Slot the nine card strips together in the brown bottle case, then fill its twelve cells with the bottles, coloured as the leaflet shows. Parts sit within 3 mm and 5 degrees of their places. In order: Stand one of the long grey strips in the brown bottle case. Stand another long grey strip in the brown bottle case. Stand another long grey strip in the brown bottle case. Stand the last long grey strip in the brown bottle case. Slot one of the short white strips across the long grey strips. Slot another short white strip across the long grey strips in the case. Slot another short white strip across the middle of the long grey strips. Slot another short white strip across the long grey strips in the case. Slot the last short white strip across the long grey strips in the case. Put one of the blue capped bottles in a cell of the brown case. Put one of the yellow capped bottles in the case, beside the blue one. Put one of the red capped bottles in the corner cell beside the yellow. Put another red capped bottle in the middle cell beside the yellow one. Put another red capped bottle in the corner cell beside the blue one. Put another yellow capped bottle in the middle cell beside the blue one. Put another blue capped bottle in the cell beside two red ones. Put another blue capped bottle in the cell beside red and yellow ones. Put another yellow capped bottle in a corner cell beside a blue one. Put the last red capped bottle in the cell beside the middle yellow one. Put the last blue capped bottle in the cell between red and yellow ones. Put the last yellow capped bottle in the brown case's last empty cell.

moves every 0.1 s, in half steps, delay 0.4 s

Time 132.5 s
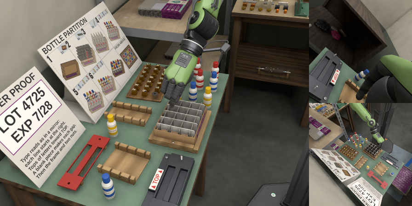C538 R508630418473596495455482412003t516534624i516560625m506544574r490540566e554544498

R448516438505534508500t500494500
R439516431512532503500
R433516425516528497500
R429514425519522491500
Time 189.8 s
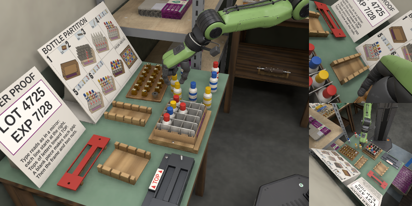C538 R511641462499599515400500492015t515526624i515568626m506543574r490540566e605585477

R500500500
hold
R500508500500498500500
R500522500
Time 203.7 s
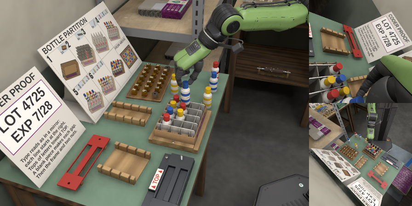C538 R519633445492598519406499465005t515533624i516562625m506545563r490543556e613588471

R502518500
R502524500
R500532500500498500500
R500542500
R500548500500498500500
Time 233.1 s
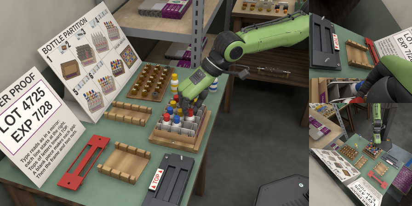C538 R520647427489598515413498452007t516531624i516559626m507545563r490543556e614589457

Rt500503499i500497499
Rt500499500i500501500
Rt500498500i500502500
Rt500497500i500503500
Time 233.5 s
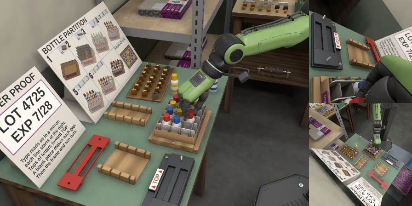C538 R520648427489598515413498452007t516531624i516559626m507545563r490543556e614589457

Rt500497500i500503500
Rt500498500m500500501r500500501
Rt500501500i499503500m500499503r500499503
Rr500498506
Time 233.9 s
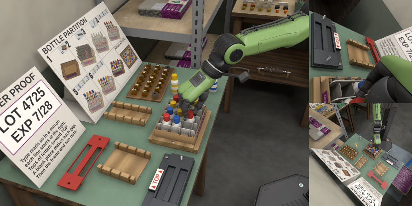C538 R520648427489598515413498452009t516529624i516561626m507545563r490543556e614589457

Rm500499507r500498506
Rm500500505r500499506
Rt499500500m500500503r500499505
Rm500500502r500500503
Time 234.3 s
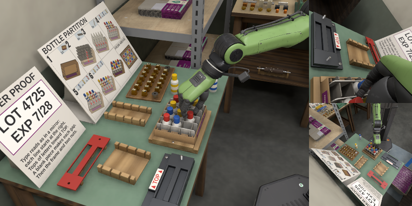C538 R520648427489598515413498452013t516527624i516564626m507545564r490542557e614589457

R500496500m500500502r500500502
R504478506
R509460519500504500500m499500502
R521456542500510502500m499500502
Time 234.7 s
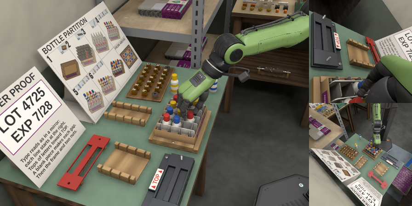C538 R520648427489598515413498452012t516528624i515566626m507544570r490540564e614589457

R531464564498516502500t500497500i500502499
R542482585498522498500m500500502
R545496600498528498500i500502500
R548506606498530498500
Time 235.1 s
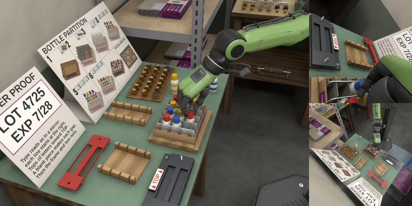C538 R521644429489598515412498452012t515528624i515566626m507544572r490540566e615589459

R548506606498530498500
R549506604498528496500
R547506604498528496500
R547506602498526498500
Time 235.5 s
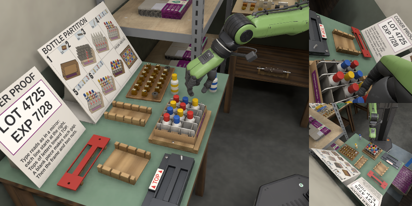C538 R529639444492599515406497466015t515525624i515568625m506544574r490540566e624588473

R543504597498524498500
R538504585500518498500
R529502564500512498500
R515502535
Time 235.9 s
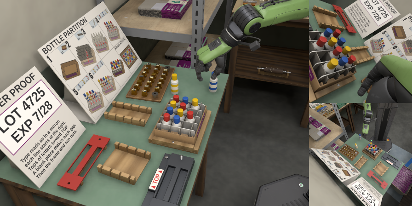C538 R539641466497599514401499486016t515525624i515569626m506544574r490540566e632583492

R505500512
hold
hold
R498514500
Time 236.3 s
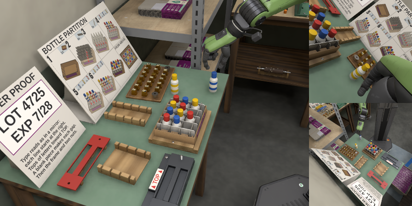C538 R547642483500599514400500499016t515525624i515568626m506544574r490540566e636574508

R500530500500496500500
R500538500500494500500
R500534500500494500500
R500526500500496500500
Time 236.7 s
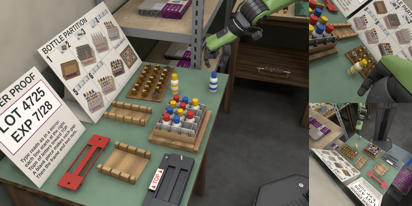C538 R548642485500599514400500500016t515525624i515568626m506544574r490540566e636572509

R500518500
hold
R500504498
hold
